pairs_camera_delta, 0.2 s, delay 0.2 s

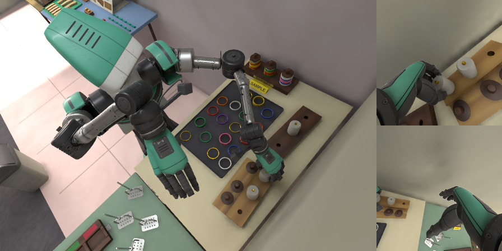R -12 108 546, 20 49 85, 43 73 -53, 96, tips 15 -12 123, 21 106 124, 4 106 125, -13 107 122, -28 104 102. L 312 190 867, 19 49 85, -63 -61 49, 39, tips 15 -21 124, 21 -75 126, 4 -74 125, -12 -68 122, -27 -70 109. Base. Camera 985, -20 -49 -85

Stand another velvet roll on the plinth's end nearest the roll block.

R: position x=+0 y=+0 z=+0 | L: position x=+19 y=-58 z=-14 rotation rx=+0.0 ry=+0.1 rz=+0.0 grip=-15 thumb thumb_x=+3 thumb_y=-29 thumb_z=-9 index index_x=-1 index_y=+21 index_z=-5 middle middle_x=+0 middle_y=+11 middle_z=-3 ring ring_x=+0 ring_y=+1 ring_z=+0 little little_x=+0 little_y=+1 little_z=+0
